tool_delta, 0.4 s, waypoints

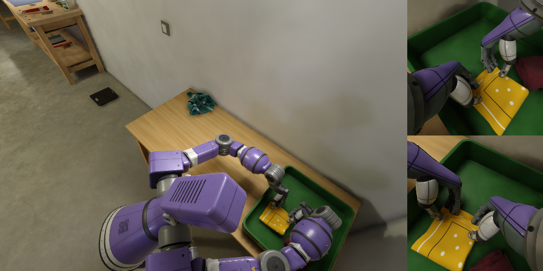R 455 944 229, -49 86 -17, 59 46 66, 20, tips 15 29 124, 21 64 125, 4 65 125, -13 64 121. L 396 944 287, -23 82 -53, -86 -43 -29, 20, tips 15 -30 124, 21 -65 125, 4 -64 125, -13 -64 122. Base. Camera 1778, 3 79 61, 100 -3 0

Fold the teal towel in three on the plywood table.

R499505497491498499499t500500500i500500500m500500500r500501500 L500496496509497503501t500500500i500500500m500500500r500499500 B500500500
